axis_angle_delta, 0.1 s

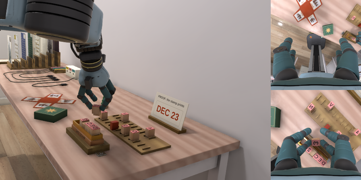R 420 -314 105, 41 14 -90, 34 -94 1, 20, tips 19 -18 131, 19 18 131, -19 19 131, -19 -19 131. L 451 11 328, 0 0 -100, 0 -100 0, 112, tips 19 66 131, 19 -66 131, -19 -66 131, -19 66 131. Camera -208 -823 348, 83 50 -24, 53 -85 6

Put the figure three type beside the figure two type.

right position: -2.1 2.3 -0.1; rotation: 0.02 0.00 1.00 25.8; gripper: 2.0; thumb: 0.0 0.1 0.0; middle: 0.0 -0.2 0.0; ring: 0.0 0.4 -0.2
left position: 0.0 0.0 0.0; rotation: -0.42 -0.90 -0.12 0.1
